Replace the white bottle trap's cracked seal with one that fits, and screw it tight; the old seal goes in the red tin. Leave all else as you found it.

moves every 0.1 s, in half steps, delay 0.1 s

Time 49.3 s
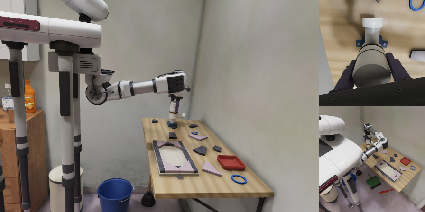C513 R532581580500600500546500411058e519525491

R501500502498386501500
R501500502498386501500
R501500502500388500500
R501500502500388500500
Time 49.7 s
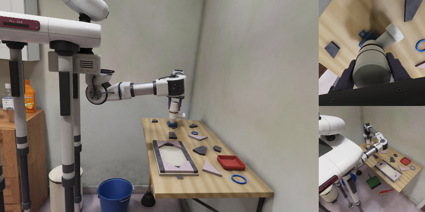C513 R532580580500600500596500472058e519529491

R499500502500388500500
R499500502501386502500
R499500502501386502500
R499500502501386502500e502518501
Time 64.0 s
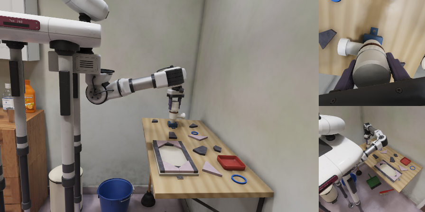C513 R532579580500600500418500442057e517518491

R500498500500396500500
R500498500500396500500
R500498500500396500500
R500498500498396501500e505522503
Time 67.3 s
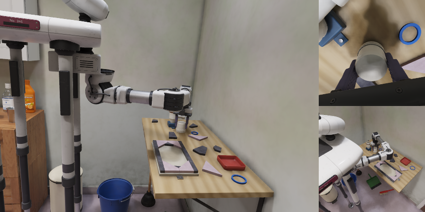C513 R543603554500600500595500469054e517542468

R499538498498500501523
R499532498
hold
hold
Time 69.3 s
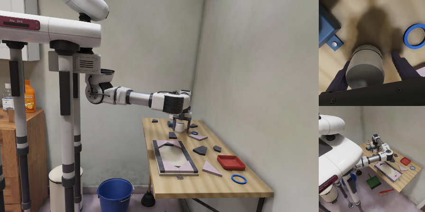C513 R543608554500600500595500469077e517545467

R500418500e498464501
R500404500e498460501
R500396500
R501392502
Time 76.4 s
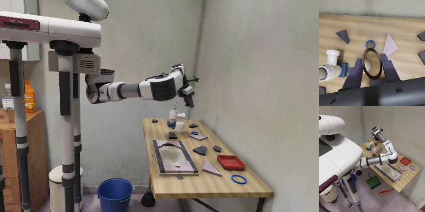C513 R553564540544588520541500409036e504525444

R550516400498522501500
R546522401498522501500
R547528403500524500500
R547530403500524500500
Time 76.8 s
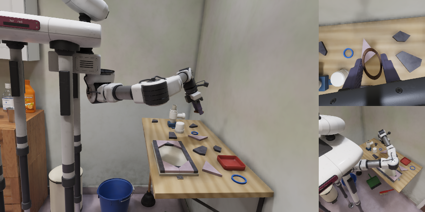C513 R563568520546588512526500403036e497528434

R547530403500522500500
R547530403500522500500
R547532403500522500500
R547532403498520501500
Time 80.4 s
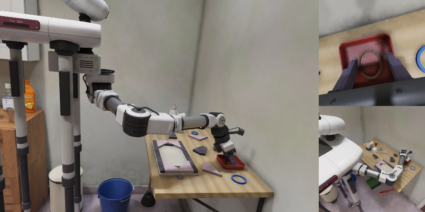C513 R592607460548588504509500400060e483553419

hold
hold
hold
hold
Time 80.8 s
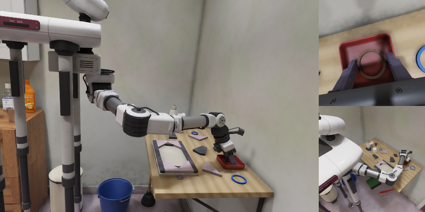C513 R592607460548588504509500400060e483553419

hold
hold
hold
R500474500
R499450496500500500528
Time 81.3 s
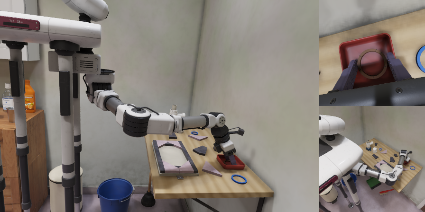C513 R592607460547588504509500400060e483553419

R500440479499508498500
R500454458499518498500
R501474437499528496500
R499490423499534496500
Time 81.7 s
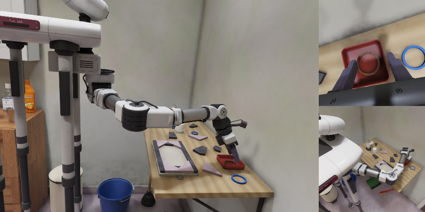C513 R592597456549587502503500400061e481548418

R497500418499538496500
R498500420499538496500
R497502432499534496500
R497502447499530496500
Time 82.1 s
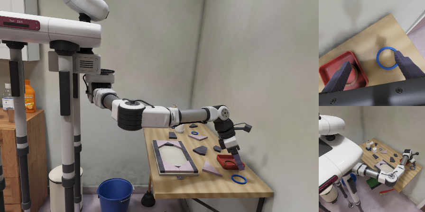C513 R592596438549586487475500403088e478547416

R500512463499520498500
R500520473
R501518487
R499508496
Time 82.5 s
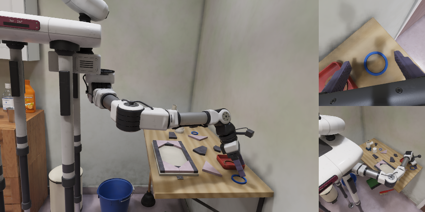C513 R592599431549585481464500407088e477548415

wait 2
R500500500500500500484
R500504500
R500508500
R499512498
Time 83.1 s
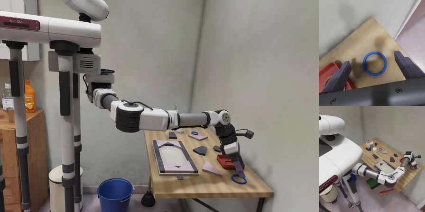C513 R591599431549585481464500407088e477548415

R499512498
R499512498
R502512499
R502512499
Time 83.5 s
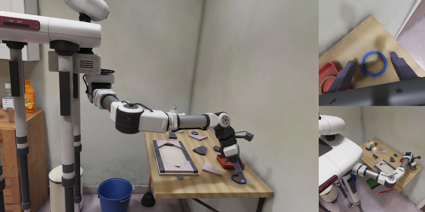C513 R591602430549585481464500407072e477550415

R500512500
R498514501
R498514501
R500512500
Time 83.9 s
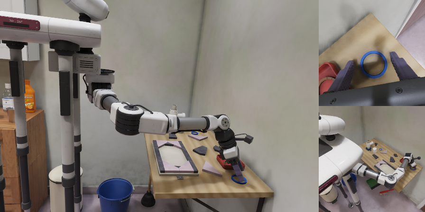C513 R591604430549585481464500407072e477551415

R500510500
R500512500
R500512500
R502512499
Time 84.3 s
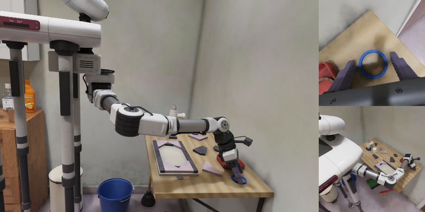C513 R591607430549585481464500407072e477552415

R500512500
R500512500
R500500500
hold
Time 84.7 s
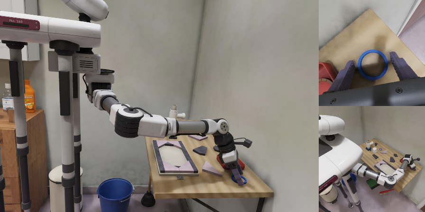C513 R591608430549585481464500407072e476553415

hold
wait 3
R500500500500500500463
hold
hold
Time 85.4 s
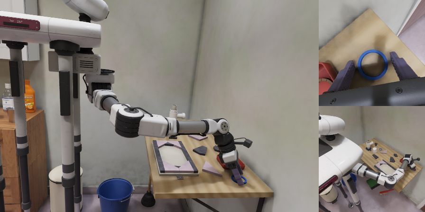C513 R591608430549585481464500407072e477553415

hold
hold
hold
hold
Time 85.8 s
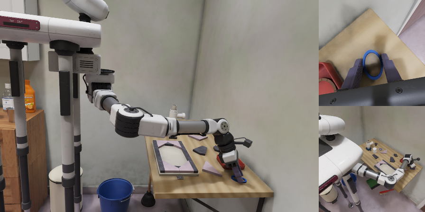C513 R591608430549585481464500407037e477553415

hold
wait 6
R500474500
R499446502
R493422519500498500500
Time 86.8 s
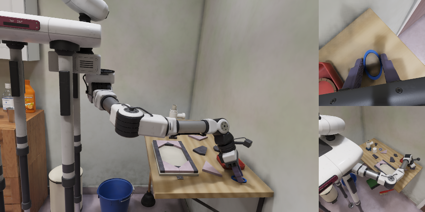C513 R591607430549585481464500407036e477552415

R483420542500496500500
R476434569500486500500
R469456588500478500500
R464470598500476500500
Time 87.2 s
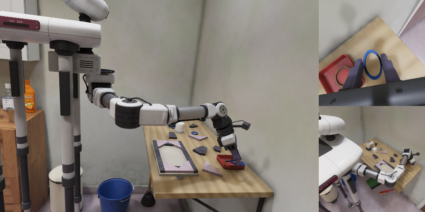C513 R588591438550585483468500405036e476544414

R461472603500478500500
R462472605500478500500
R462472605501478502500
R462472605502478501500
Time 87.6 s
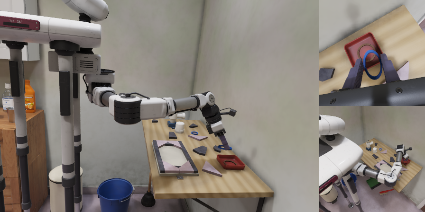C513 R581585459552585491484499401036e475541414

R460472605502478499500
R460472605500478500500
R460472605500478500500
R462472605501478502500
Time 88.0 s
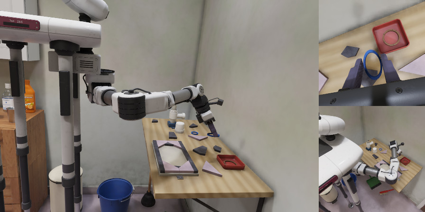C513 R572579481553585500500500400036e479538417

R461472603501478502500
R460472605500478500500
R460472605502478499500
R460472605500478500500
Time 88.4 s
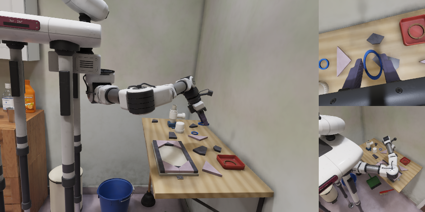C513 R564574502552585508515500401036e486533422

R461472603500478500500
R459472603500478500500
R459472603502478501500
R460474605501476502500
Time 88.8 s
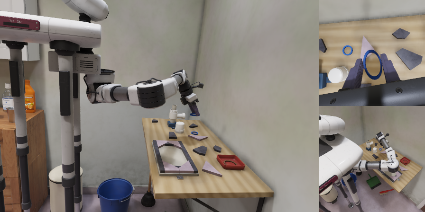C513 R556568524550585516530500405036e495529431

R460476605500474500500
R458480606500476500500
R458484606502478499500
R458490606502480499500
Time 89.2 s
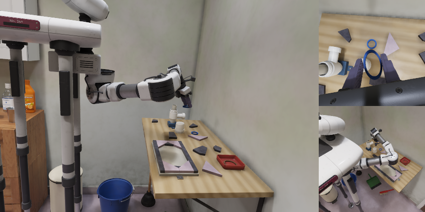C513 R547563546546585524546500411036e504525444

R460496605500482500500
R459500603500482500500
R460504599500480500500
R467508580500482500500
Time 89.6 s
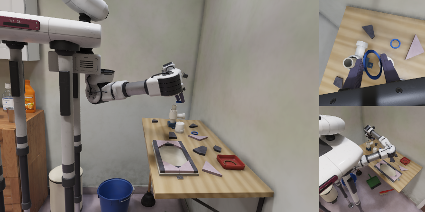C513 R539562567543585530558500418036e512522460

R475516559500488500500
R487526533502494499500
R494532514
R499524502
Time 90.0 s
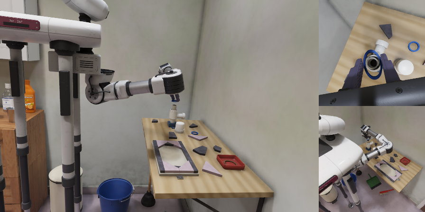C513 R533565581540585534565500424036e515523471

R500510500
hold
hold
hold
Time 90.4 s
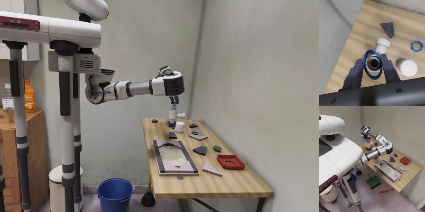C513 R533568581540585534565500424036e516524471

R502504501
R502508501
R502510501
R500510500
R500510500
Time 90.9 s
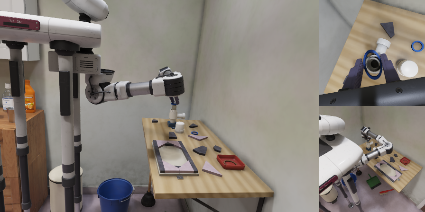C513 R533569581540585534565500424036e516525471

R500510500
R500510500
R500512500
R500512500
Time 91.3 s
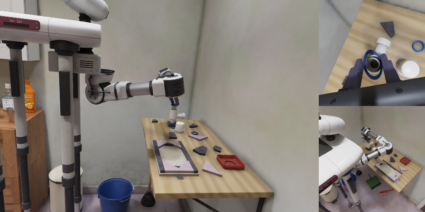C513 R533571581540585534565500424036e516526471

R500512500
R500510500
R500510500
R500510500
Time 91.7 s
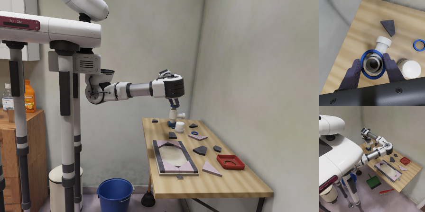C513 R533574581540585534565500424047e516527471

R500510500
R500506500
hold
hold
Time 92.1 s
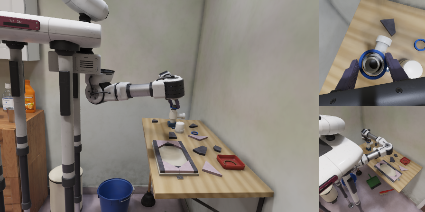C513 R534576581540585534565500424055e517528471

hold
R500502500
R498504501503500497500
R498506501505500494500
R498508499505500494500
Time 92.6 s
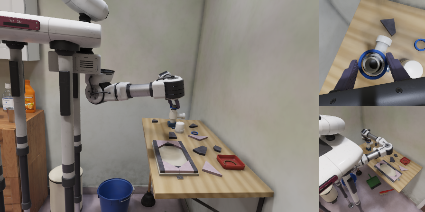C513 R533576581540585535565500424057e517528471

R499510498505500494500
R499510498
R500508500
R498508501
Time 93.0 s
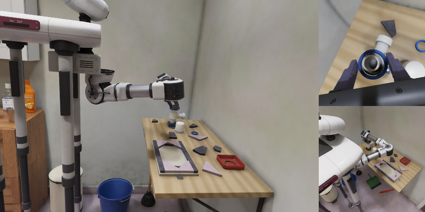C513 R533578581544582537565500424058e516530469

R499510502
R500512500
R500512500
R500512500
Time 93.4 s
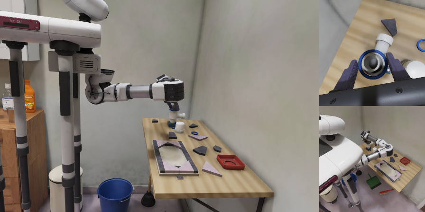C513 R533580581544582537565500424058e517531469

R500510500
R500510500
R500510500
R500512500
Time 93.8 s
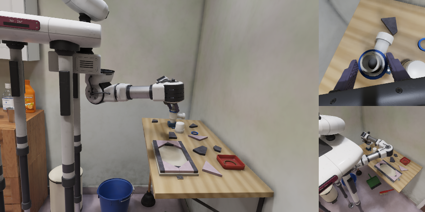C513 R533582581543582537565500424058e517532469

R500512500
R500500500
hold
hold
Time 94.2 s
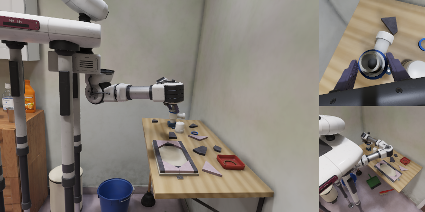C513 R533583581544582538565500424058e517533469

hold
hold
hold
R500500500500500500519
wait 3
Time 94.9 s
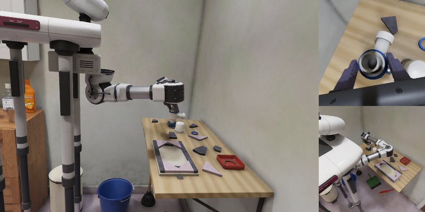C513 R533583581544582537565500424059e517533469

hold
hold
hold
R500482500
R500456500500498500500
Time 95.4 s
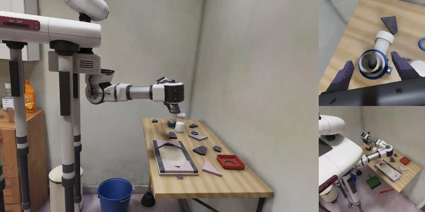C513 R533583581543582537565500424077e517533469

R499438498494490502500
R499438496485480506506
R503450489480472510500
R508462477478470511500
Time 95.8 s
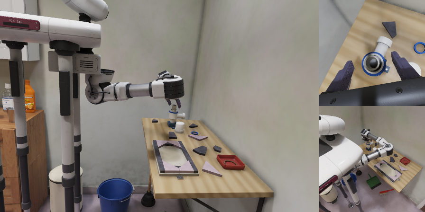C513 R533573581539584537570498429077e516527469

R513476467480470510500
R514488463480470510500
R517498458480470510500
R520502453480468510500
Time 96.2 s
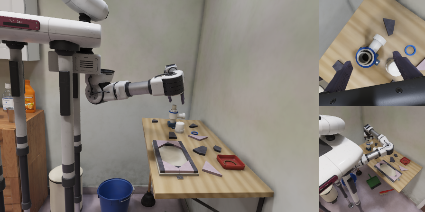C513 R535567575526592531584494446083e515524467

R521504450480468510500
R521504450477470509500
R520506455477470509500
R517510458477470509500
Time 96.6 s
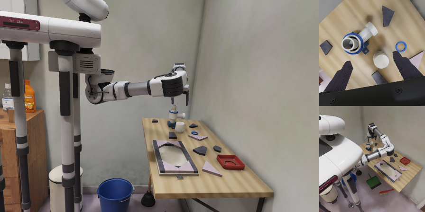C513 R539567565514597521594494467083e514524465

R516524460480470510500
R517542460479472508500
R512566469483476507500
R505582482485480506500
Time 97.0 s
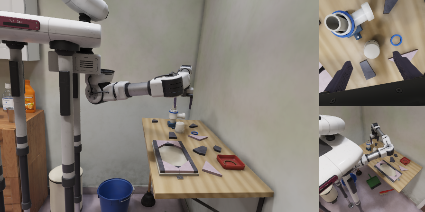C513 R543572556504600509599497489083e514526466

R500578494489486505500
R499560498492490502500
R498536499496494501500
hold
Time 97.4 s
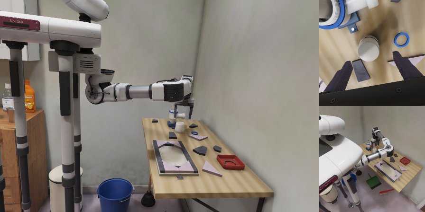C513 R543587554500600500600500500083e516532468

hold
hold
hold
R497516505500508500500
R492532509500514500500
